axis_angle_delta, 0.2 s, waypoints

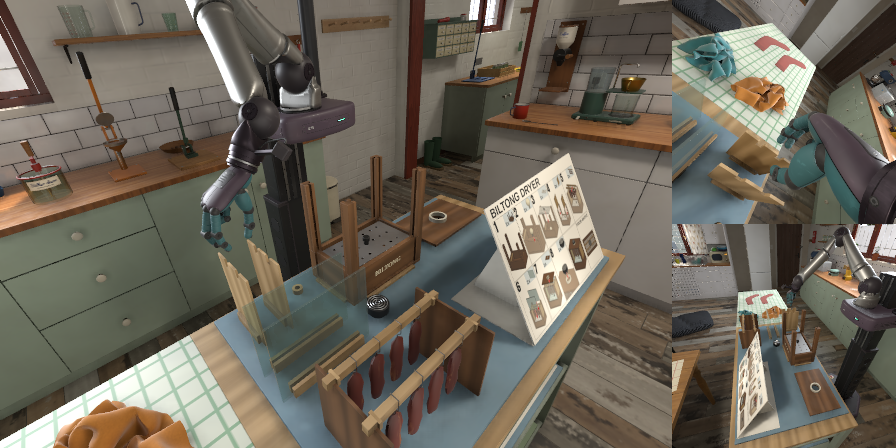R 398 -414 259, 0 1 -100, 6 -100 -1, 35, tips 15 22 125, 24 72 126, 6 72 125, -10 40 66, -21 39 59. Base. Camera 956 -596 597, -68 53 -51, 65 76 -8

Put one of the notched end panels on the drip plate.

position: -0.4 -2.5 -3.1; rotation: -0.19 -0.02 -0.98 3.8; gripper: 3.5; thumb: 0.0 0.0 0.0; index: 0.0 -0.1 0.0; middle: 0.0 0.0 0.0; ring: 0.0 0.0 0.0; little: 0.0 0.0 0.0
base: 0.0 0.0 0.0
